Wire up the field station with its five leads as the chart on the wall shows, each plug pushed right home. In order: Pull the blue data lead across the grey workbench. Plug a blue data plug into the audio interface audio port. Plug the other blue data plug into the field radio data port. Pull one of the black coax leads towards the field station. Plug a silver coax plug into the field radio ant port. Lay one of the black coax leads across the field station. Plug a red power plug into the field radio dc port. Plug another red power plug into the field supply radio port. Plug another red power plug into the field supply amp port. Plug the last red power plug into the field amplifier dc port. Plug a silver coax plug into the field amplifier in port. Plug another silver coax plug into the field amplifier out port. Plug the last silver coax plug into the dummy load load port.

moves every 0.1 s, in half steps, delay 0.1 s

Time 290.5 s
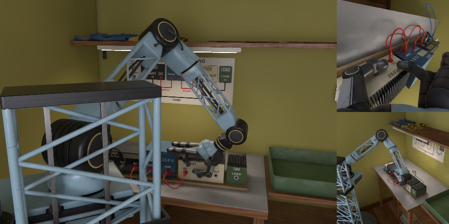C514 R525632552439573530426434512013t500479656i530622659m500515657r470619662e486496527

R508418498500442471500r500507494
R497426505501438469500r500503497
R486438517504434472500r500503497
R476452532508432477500
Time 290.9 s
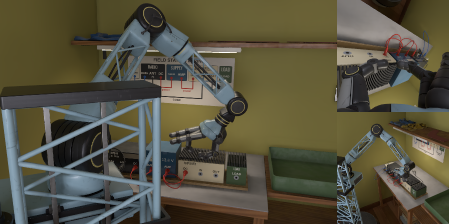C514 R527617551446584509416449481019t500477658i530624657m500520660r470623659e475487525

R466472545509430482500r500503497
R457488555509430487500r500503497
R452498562508432491500
R453502565507434493500r500503497
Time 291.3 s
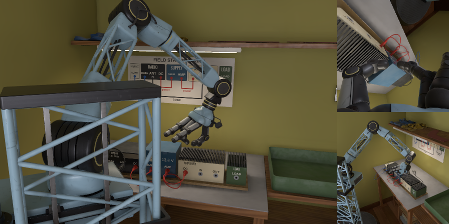C514 R519610562460591489435464433019t500477658i530624657m500520660r470620661e460482526

R451504564509436494500
R448502564510436495500r500503497
R451502564511436498500r500506495
R453504565511436498500e457514518
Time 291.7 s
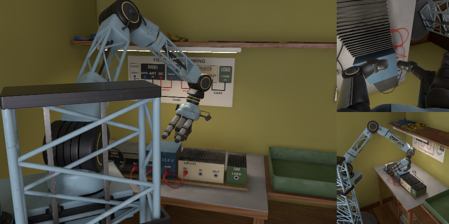C514 R509610575472594478475471408019t500477658i530624657m500520660r470618663e453484529

R452504562512436500500r500505496e442522527
R450504563511436502500r500503497e429532532
R451504564511436502500e434532528
R452506562509436504500e439532524
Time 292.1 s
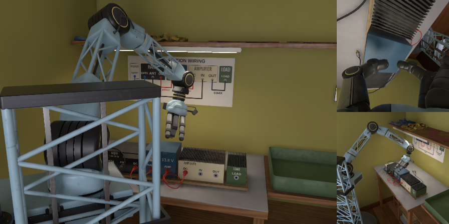C514 R501611588482595475517478404019t500477658i530624657m500520660r470623658e443488534

R453504560511436505500e444532523
R451504564510434507500e455530518
R453504565507434507500e462532518
R454502563507436507500e468532520
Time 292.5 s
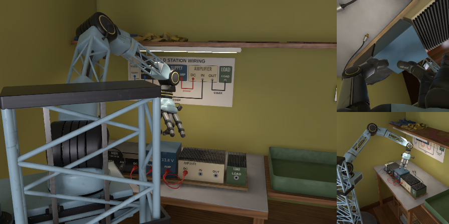C514 R491612602490596475562486423019t500477658i530624657m500520660r470625657e431496539

R452504562506436509500e469534518
R453510560505438510500e474540521
R457536555501442510500e486550529
R462566544495450511500e486574539
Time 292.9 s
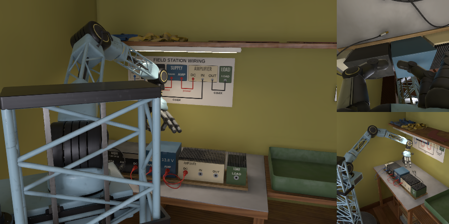C514 R480614617496597475594495467019t500477658i530624657m500520660r470625657e424507545

R475594524490468508500e490588544
R487612506488486504500
R497602498491496503500
R499584494492500502500
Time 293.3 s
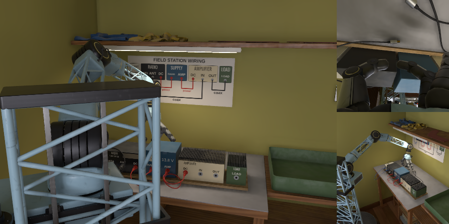C514 R475635622498594466599498488019t500477658i530624657m500520660r470625657e424525554

R499556494494502501500
R501532496497502501500
R502512497
hold
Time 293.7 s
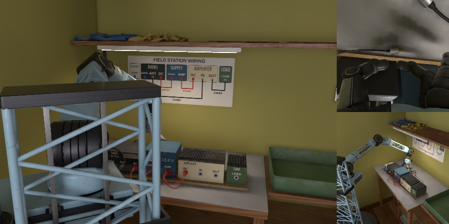C514 R475645621497593462599498487019t500477658i530624657m500520660r470625657e426532556

hold
hold
R500500500t500502500m500498500
Rt500505500m500495500
Rm500495500
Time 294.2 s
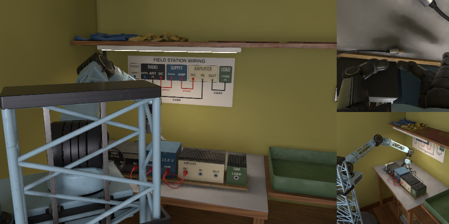C514 R475646621497593463599498487019t500478658i530624657m500520660r470625657e425532556

Rt500504500m500495500
Rt500504500
Rt500501499i500499501m500496498r500499501
Rt500506496i500494505m500489494r500494505
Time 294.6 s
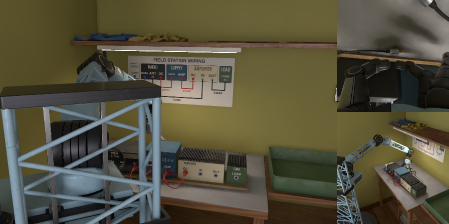C514 R475646621497593463599498487008t500483658i530624657m500514660r470625657e425532556

Rt500501500i500501500m500499500r500501500
Rt500503499i500499501m500496499r500499501
R499504497501498498500t500499502i500503497m500505503r500503497
R502508494502498497500
